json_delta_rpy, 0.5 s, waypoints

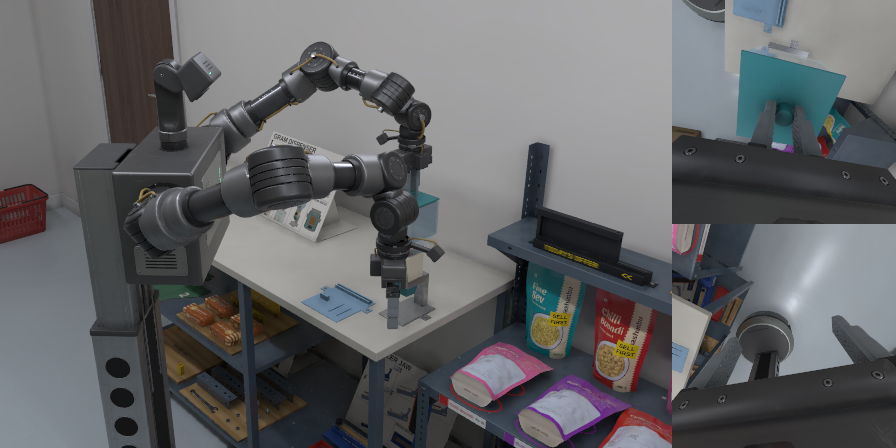R 548 -315 1106, 0 0 -100, 0 -100 0, 110. L 606 151 1173, 1 -1 -100, 71 71 0, 20. Base. Camera 492 -1612 1854, -4 92 -40, 100 4 0

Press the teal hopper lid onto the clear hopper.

{"right": {"position": {"x": 2.1, "y": 0.5, "z": -0.3}, "rotation": {"roll": 0.0, "pitch": 0.1, "yaw": 0.0}}, "left": {"position": {"x": 1.0, "y": 0.9, "z": 4.1}, "rotation": {"roll": 0.1, "pitch": 0.7, "yaw": -0.1}, "grip": 0.00}}
